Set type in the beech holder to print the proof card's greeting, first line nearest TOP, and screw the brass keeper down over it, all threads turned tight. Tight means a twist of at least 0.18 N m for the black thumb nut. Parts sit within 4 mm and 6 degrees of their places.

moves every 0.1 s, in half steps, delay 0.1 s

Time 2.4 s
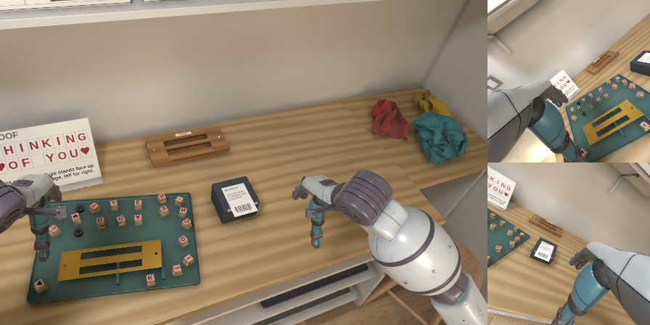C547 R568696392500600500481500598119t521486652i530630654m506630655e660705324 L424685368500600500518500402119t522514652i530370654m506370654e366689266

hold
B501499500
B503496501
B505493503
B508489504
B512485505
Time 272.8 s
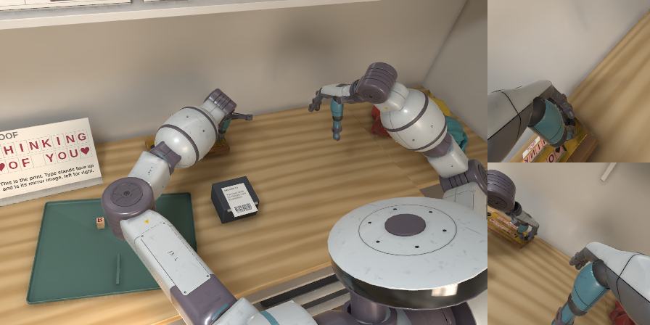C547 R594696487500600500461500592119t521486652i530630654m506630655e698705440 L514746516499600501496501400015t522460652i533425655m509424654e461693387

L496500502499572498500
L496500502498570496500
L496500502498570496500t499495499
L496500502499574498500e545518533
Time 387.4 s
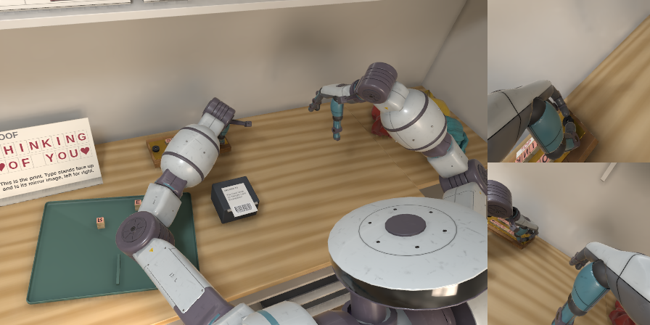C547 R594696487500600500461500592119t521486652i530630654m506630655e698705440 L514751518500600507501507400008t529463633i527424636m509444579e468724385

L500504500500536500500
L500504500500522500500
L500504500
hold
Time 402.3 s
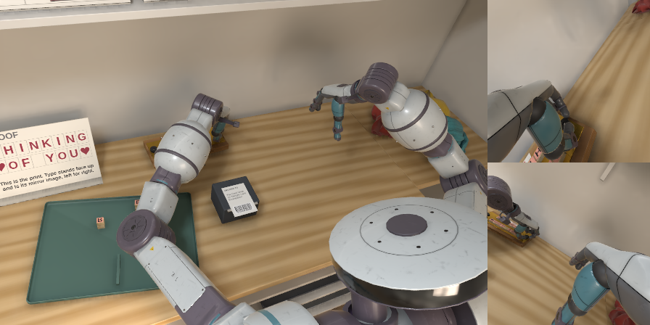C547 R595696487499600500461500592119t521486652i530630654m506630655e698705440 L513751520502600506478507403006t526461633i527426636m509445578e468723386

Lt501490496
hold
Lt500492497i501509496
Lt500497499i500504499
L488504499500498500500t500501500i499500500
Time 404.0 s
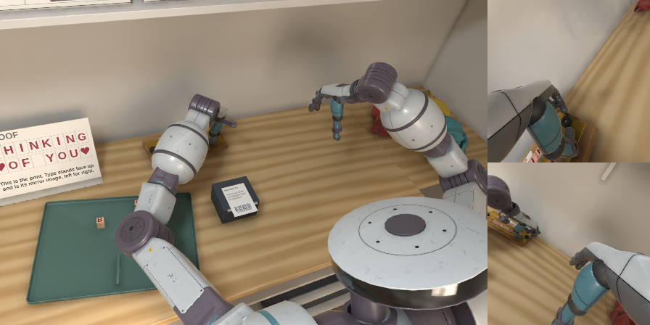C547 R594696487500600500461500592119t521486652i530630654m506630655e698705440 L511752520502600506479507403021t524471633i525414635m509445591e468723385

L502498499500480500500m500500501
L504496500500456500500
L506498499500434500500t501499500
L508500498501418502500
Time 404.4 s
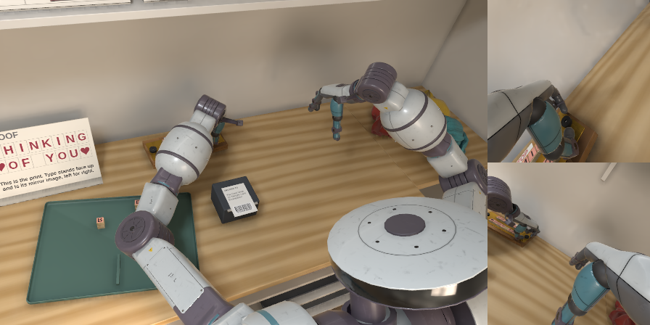C547 R594696487500600500461500592119t521486652i530630654m506630655e698705440 L511751520501600506499506400020t524471633i526414635m509445592e468723386

L505500497501406502500e543496532
L505498497499396503500
L504496498499400503500
L506498499500418504500
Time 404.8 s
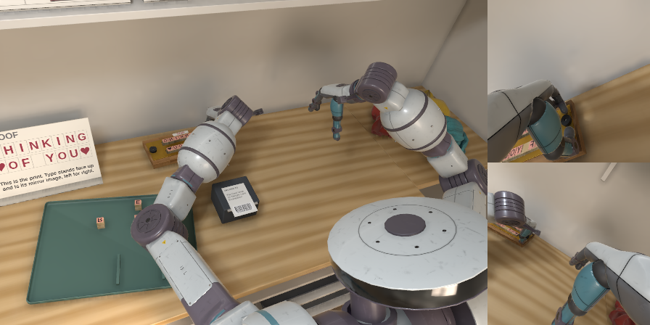C547 R594696487500600500461500592119t521486652i530630654m506630655e698705440 L512751519498600505562505422020t524470633i526414635m509445593e476723392

L502500499500444504500
L501504497497472504500
L499504498t500497500i500503500
Lt500494500i499500500
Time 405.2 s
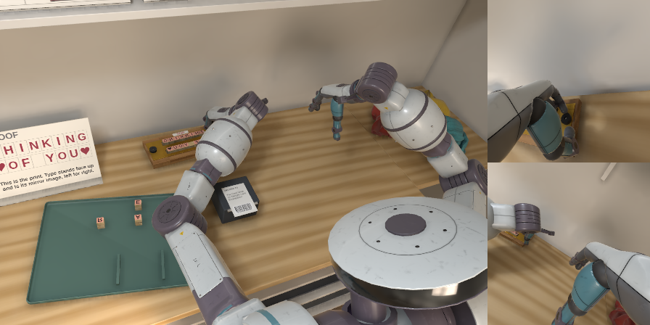C547 R594696487500600500461500592119t521486652i530630654m506630655e698705440 L512752519496600504584506447019t524470633i526414635m509445593e488722399

Lt500491500
Lt500490500i500499500
hold
Lt500498500
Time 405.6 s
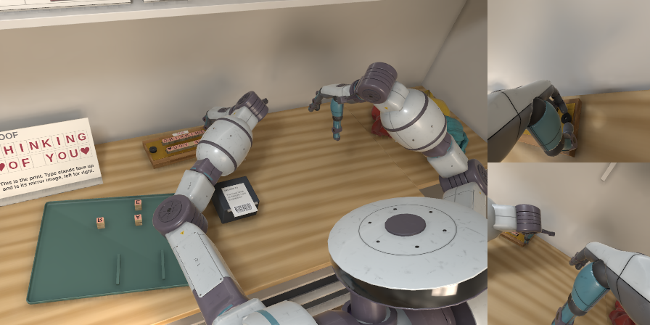C547 R594696487500600500461500592119t521486652i530630654m506630655e698705440 L512752519495600504584506446010t525460633i525414635m509445593e489722399

Lt500505499i501504499m500500499
Lt501499497i502511496m500500496
Lt501491494i503517493
Lt502487493i503517492m500500496
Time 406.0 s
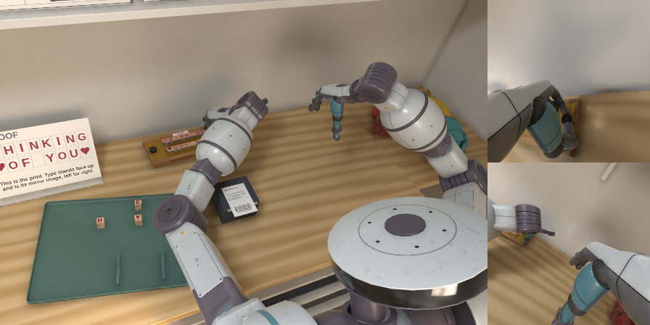C547 R594696487500600500461500592119t521486652i530630654m506630655e698705440 L512752519495600504584506447008t525459631i526417634m509445590e489722399

Lt501487494i503518492m500500496
Lm500500496
Li503519492m500500496
Lt501487494m500500496
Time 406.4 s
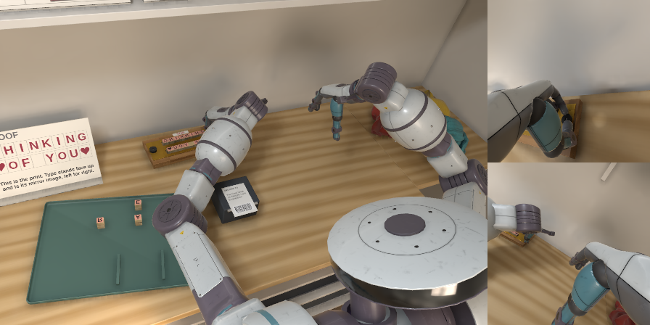C547 R594696487500600500461500592119t521486652i530630654m506630655e698705440 L511752519495600503584506447006t525457631i526418635m509445585e489722399

Lm500500496
Lm500500496
hold
L504502498500504500500e492496497
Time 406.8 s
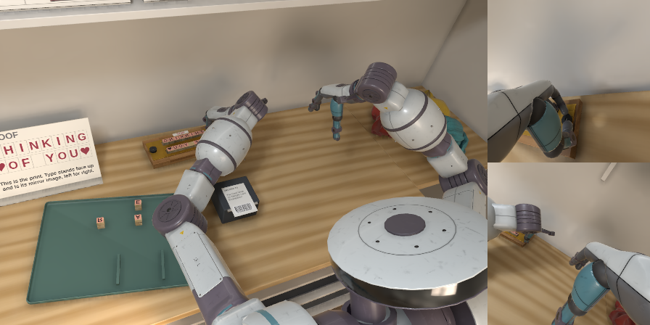C547 R594696487500600500461500592119t521486652i530630654m506630655e698705440 L511751519495600504584506446005t525458631i526418635m509445580e489722399

L504502498500514500500m500499499
L502502499500528500500
L501502502500542500500
L501502502500546500500
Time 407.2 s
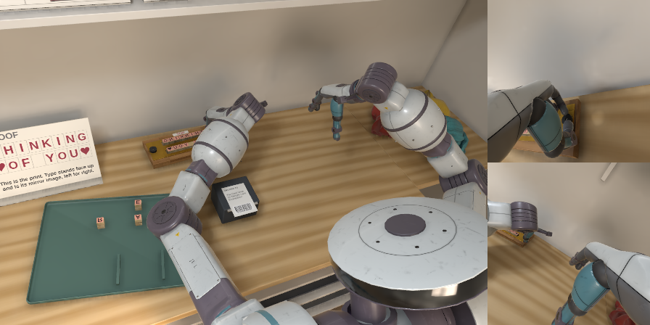C547 R594696487500600500461500592119t521486652i530630654m506630655e698705440 L511751519495600504576507436006t526458631i526419635m509444579e485722398

L501504502500540500500
L501504502502528499500
hold
L503506501499506498500
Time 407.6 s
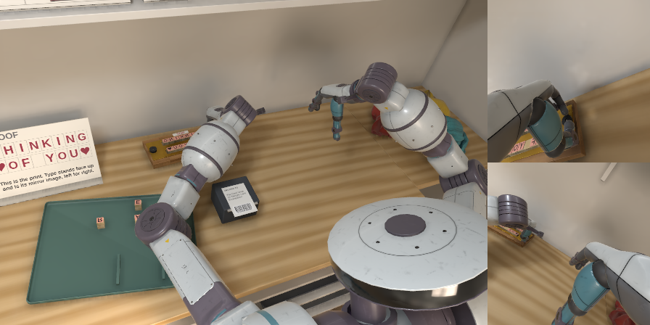C547 R594696487500600500461500592119t521486652i530630654m506630655e698705440 L511751519496600506559507420006t528459632i526419635m509444579e479723393

hold
hold
L503506501500514500500e488498493
L501506502500526500500
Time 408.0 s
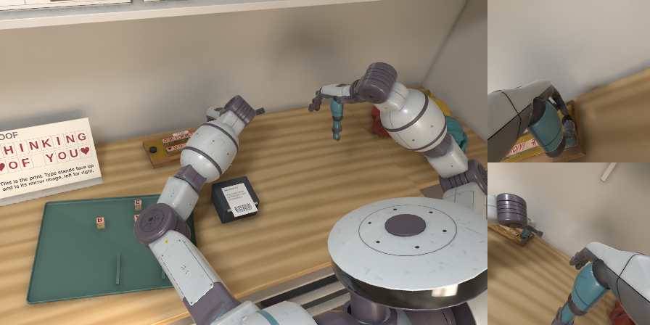C547 R594696487500600500461500592119t521486652i530630654m506630655e698705440 L511751519496600506558507419006t528459632i526419635m509444579e478724393

L500506500500542500500
L498506501499552498500t497485492
L498504501499548498500
L496504500500536500500t498483492i504520491e477496485
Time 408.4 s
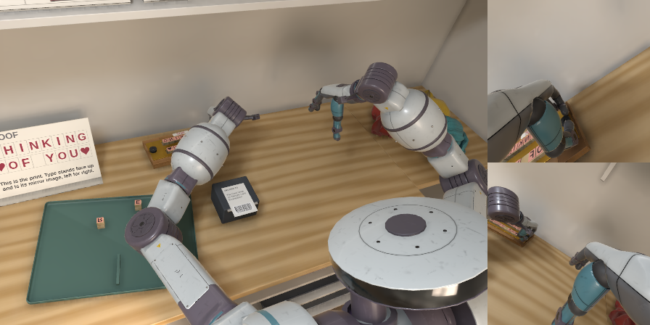C547 R594696487500600500461500592119t521486652i530630654m506630655e698705440 L512751520498600506532507405006t528458632i526420635m509444579e473724389

L496504500500520500500
hold
hold
hold
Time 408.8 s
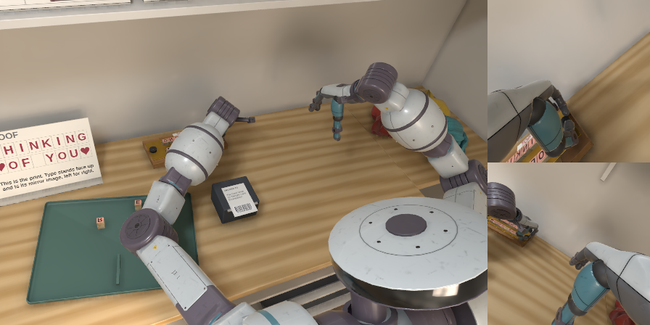C547 R594696487500600500461500592119t521486652i530630654m506630655e698705440 L512751520499600507520507402005t528458632i527421636m509444579e470723387

L496506500499512498500
L496506500499526498500
L496504502500540500500
L496504502500550500500
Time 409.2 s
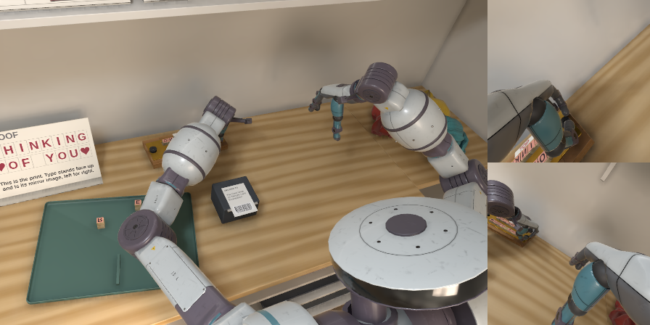C547 R594696487500600500461500592119t521486652i530630654m506630655e698705440 L512751520500600507509507401004t529457632i527422636m509444579e469723387

L492504502500546500500t499485493i502517491
L489502501499534498500t499491497i501508498
L489502501499518498500t496507504i498494506m500501514
hold
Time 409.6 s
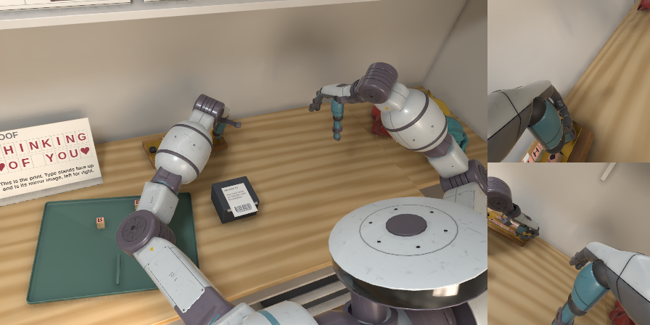C547 R594696487500600500461500592119t521486652i530630654m506630655e698705440 L513751520502600507480507402000t528449630i529434631m509444579e468723386

hold
Lt495507503
L498500501500500500500t495507503i500499500
Lt494508504
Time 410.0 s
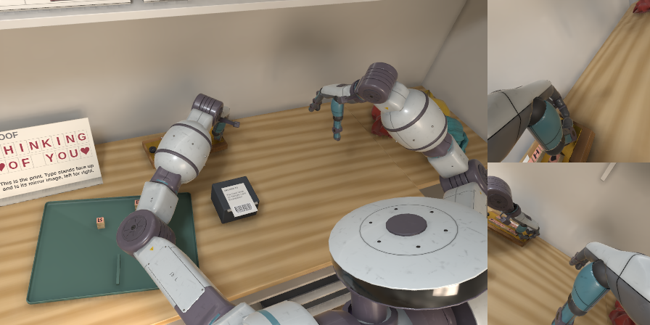C547 R594696487500600500461500592119t521486652i530630654m506630655e698705440 L513751520502600507478507403000t527452631i527428636m509445592e469722386

L496502500t494507503
hold
Lt496503501
L491506500t497501501
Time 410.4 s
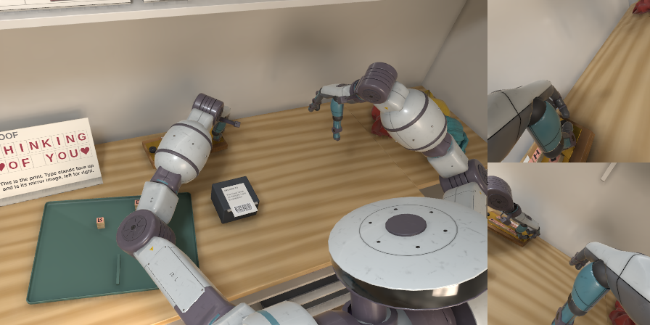C547 R594696487500600500461500592119t521486652i530630654m506630655e698705440 L514751520502600507478507403003t523459634i527427636m509445593e469722386

L485510501
L480512501t498499500
hold
L486512503t496499500
hold
